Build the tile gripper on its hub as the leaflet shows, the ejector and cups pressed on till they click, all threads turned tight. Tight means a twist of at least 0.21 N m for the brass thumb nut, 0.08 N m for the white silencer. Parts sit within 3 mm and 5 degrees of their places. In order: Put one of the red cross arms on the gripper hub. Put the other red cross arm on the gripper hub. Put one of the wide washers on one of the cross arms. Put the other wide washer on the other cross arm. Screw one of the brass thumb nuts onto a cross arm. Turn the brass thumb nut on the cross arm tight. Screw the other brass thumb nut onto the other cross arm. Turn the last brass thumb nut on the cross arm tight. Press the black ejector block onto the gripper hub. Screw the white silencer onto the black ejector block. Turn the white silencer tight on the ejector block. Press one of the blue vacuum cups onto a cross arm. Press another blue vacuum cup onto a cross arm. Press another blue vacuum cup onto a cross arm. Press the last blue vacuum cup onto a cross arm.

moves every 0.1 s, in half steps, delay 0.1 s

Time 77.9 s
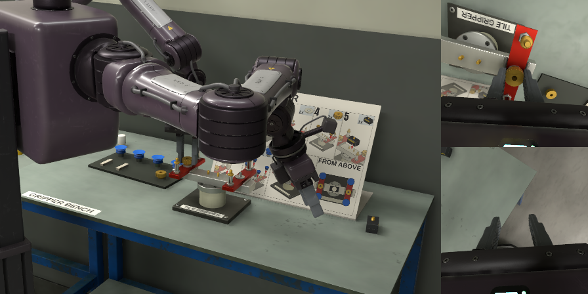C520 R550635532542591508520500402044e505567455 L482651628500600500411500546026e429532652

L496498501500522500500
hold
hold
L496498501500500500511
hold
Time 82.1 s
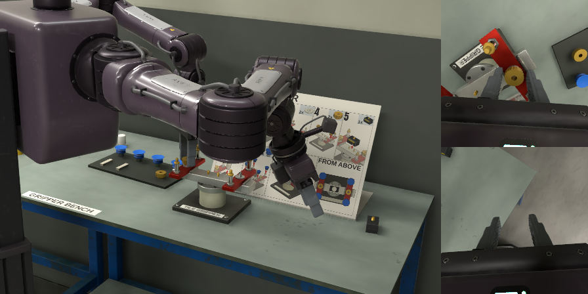C520 R550635532542591508520500402044e505567455 L482651628500600500456500590037e424556665

hold
hold
hold
L498498501499524498500
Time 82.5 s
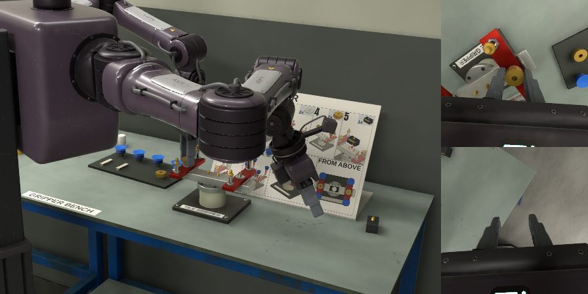C520 R550635532542591508520500402044e505567455 L482651628500600500456500590028e424556665

L498498501499570498500e502480495
L497498499500600500500
L497498499500608500500
L497498499500610500500e509474488
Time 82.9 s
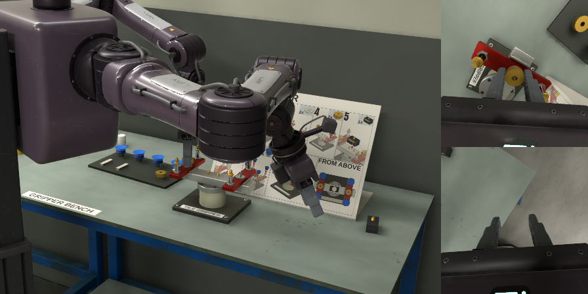C520 R550635532542591508520500402044e505567455 L482651628500600500520500598028e424551664

L497498499500610500500
L497498499500610500500
L497498499500610500500e508472487
L497498499500610500500
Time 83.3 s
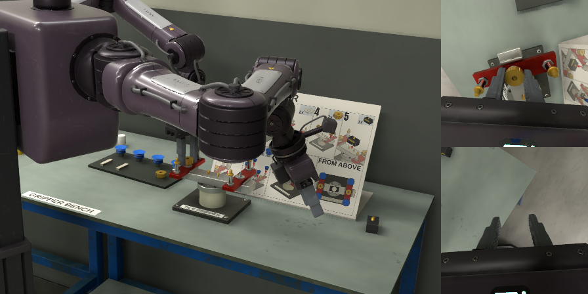C520 R550635532542591508520500402044e505566455 L482651628500600500586500551028e426545661

L497498499500610500500
L497498499500610500500e508472482
L496498499500610500500
L496498499500610500500
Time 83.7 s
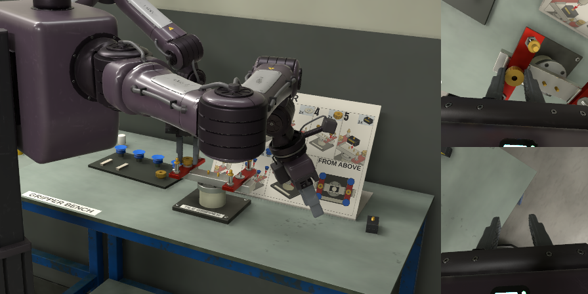C520 R550635532542591508520500402044e505567455 L482651628500600500595500470028e427539658

L496498499500610500500e506490492
L496498499500610500500
L496498499500610500500e505500496
L496498499500610500500e503506501
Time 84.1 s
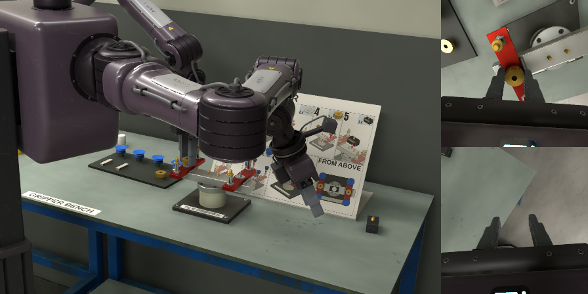C520 R550635532542591508520500402044e505567455 L482651628500600500541500409028e427537656

L496498499500608500500e502504499
L496498499500610500500e503500497
L496498499500610500500e503500497
L496498499500610500500e503506501
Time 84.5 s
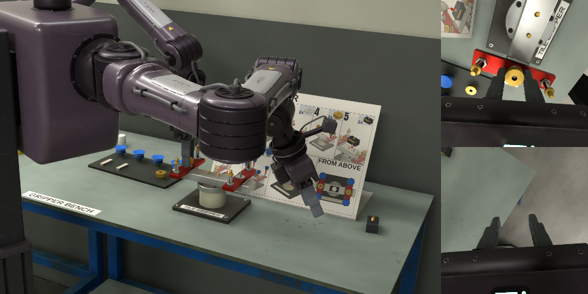C520 R550635532542591508520500402044e505567455 L482651628500600500460500408028e427537656

L496498499500610500500e503504501
L496498499500608500500e503504501
L496498499500608500500
L496498501500610500500e502502499
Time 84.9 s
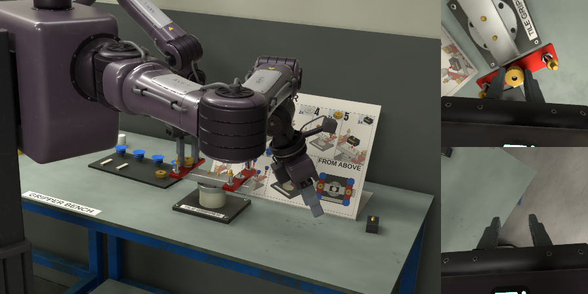C520 R550635532542591508520500402044e505567455 L482651628500600500406500467028e428537656

L496498501500610500500
L496498501500610500500
L496498501500610500500
L496498501500584500500
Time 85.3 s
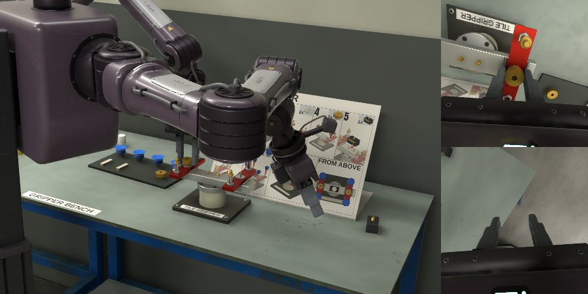C520 R550635532542591508520500402044e505567455 L482651628500600500412500548028e429534653

L496498501500540500500
L496498501500510500500
hold
hold
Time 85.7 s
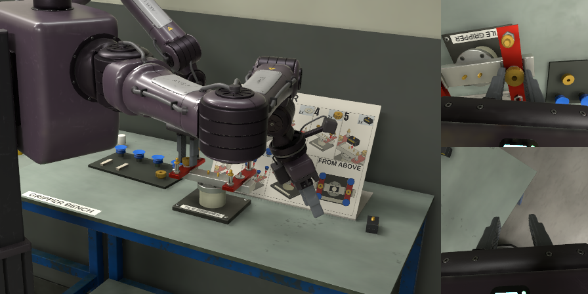C520 R550635532542591508520500402044e506567456 L482651628500600500423500563028e429532652

L496498501500500500510
L496498501500500500509
hold
hold
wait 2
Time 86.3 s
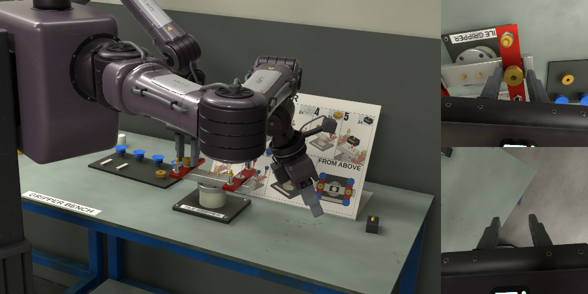C520 R550635532542591508520500402044e506567456 L482651628500600500422500563038e429532652

L499500498500476500500
L499500498500436500500
L498498501502408499500
L496498501501398497500
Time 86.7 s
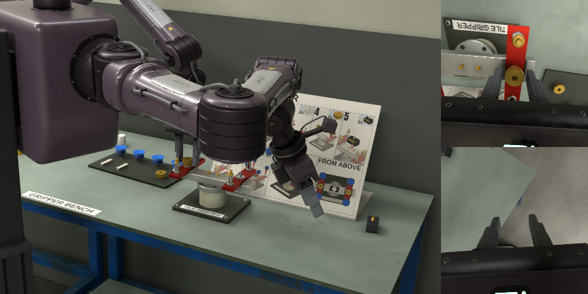C520 R550635532542591508520500402044e505567456 L482651628500600500404500526037e428536655

L496500499499398498500
L496500499500398500500
L498498501500396500500
L498500501500398500500e498522511
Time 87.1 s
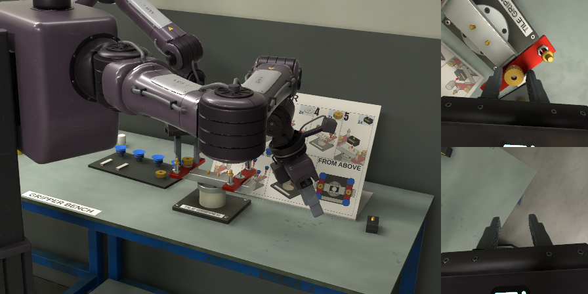C520 R550635532542591508520500402044e505567455 L482651628500600500413500451037e426542659

L496500499500398500500
L497498499500398500500
L496500501500396500500
L496500501500398500500
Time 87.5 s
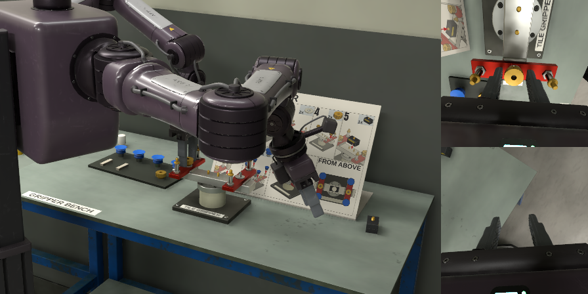C520 R550635532542591508520500402044e505567455 L482651628500600500473500404037e425548662

L497498499500398500500e498522507
L497498499500396500500
L497498499502398499500
L498500501502398499500
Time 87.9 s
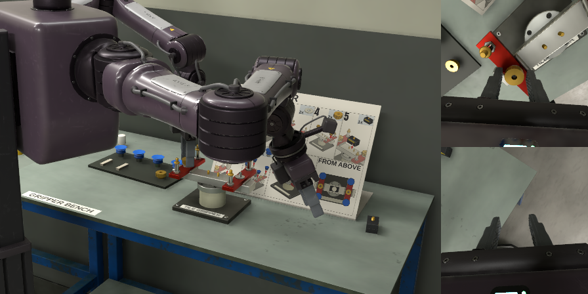C520 R550635532542591508520500402044e505567455 L482651628500600500549500413037e424553664

L496500501500398500500e504506499
L496500501500398500500e500494500
L497498499500398500500
L497498499500398500500e502498499
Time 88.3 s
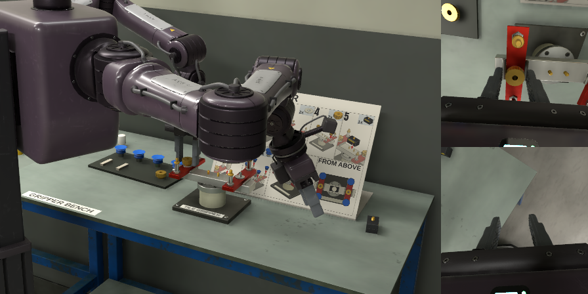C520 R550635532542591508520500402044e505567455 L482651628500600500596500472037e424555664

L496500501500396500500
L498498501502396499500e505494496
L496500501500398500500e503494497
L497498499500398500500
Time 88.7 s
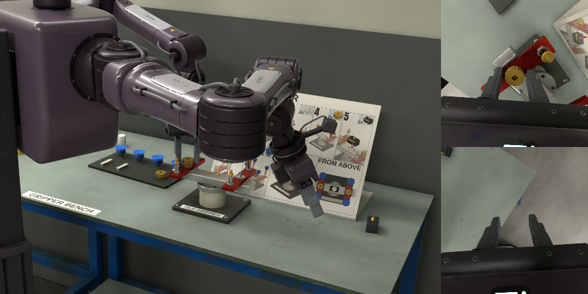C520 R550635532542591508520500402044e505567455 L482651628500600500588500548037e424553664

L497498499499398498500e500500500
L496500501500398500500
L496498501500398500500e505500496
L496500499500396500500e503494497
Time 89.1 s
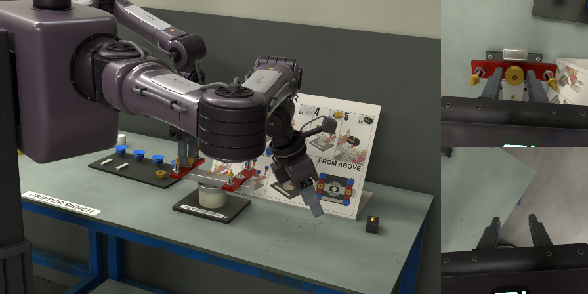C520 R550635532542591508520500402044e505567455 L482651628500600500529500596037e424554664

L497498499500398500500
L497498499499398498500
L496500501500420500500e498516505
L496500501500462500500
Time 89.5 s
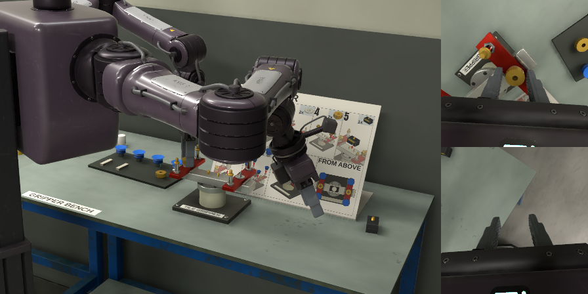C520 R550635532542591508520500402044e505567455 L482651628500600500459500591037e423556665

hold
hold
L498498501500500500463
hold
hold
